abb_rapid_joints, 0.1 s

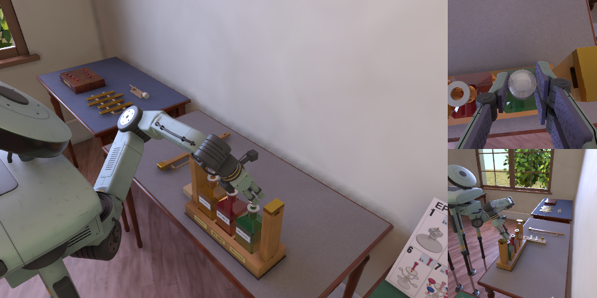R joints -38 113 61 125 -92 -94 98, 630 -199 1020, 54 -9 -84, -17 -99 0, 29. Torso joints 577. Base. Camera 61 -666 1692, 57 59 -57, 72 -70 -1
MoveAbsJ [-38.5,113.2,60.8,124.7,-92.5,-94.4,98.4], vmax, fine, tool0;
g_MoveTo 28.7;
Set_torso [577.2];
Set_base [0.0,0.0,0.0];

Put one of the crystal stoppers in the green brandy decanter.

MoveAbsJ [-38.5,112.6,61.1,124.7,-92.5,-94.2,98.4], vmax, fine, tool0;
g_MoveTo 16.6;
Set_base [0.1,0.2,0.0];
